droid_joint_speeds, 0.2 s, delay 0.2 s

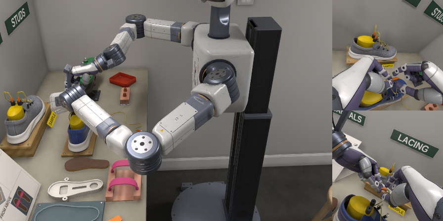R joints 90 32 -91 112 26 -60 94, 608 21 210, 40 35 -85, 88 12 46, 8, tips 15 30 124, 16 62 125, 6 44 75, -10 40 66, -21 39 60. L joints 70 43 -66 95 90 -44 63, 616 45 200, -18 -83 -52, -98 9 18, 0, tips 16 -37 125, 17 -51 125, 6 -44 68, -10 -41 60, -22 -40 54. Torso joints 632. Base. Camera 272 1180 870, -2 -84 -54, -100 3 -1

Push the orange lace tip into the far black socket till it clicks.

[0.00, 0.00, 0.00, -0.01, 0.01, 0.00, -0.01, 0.99, 0.000, 0.015, 0.000, 0.005, -0.013, 0.001, 0.000, 0.000, 0.000, 0.000, 0.000, 0.000, 0.000, 0.000, 0.000, 0.00, 0.00, 0.00, 0.00, 0.00, 0.00, 0.00, 1.00, 0.000, 0.000, 0.000, 0.000, 0.000, 0.000, 0.000, 0.000, 0.000, 0.000, 0.000, 0.000, 0.000, 0.000, 0.000, 0.000, 0.000, 0.000, 0.00]
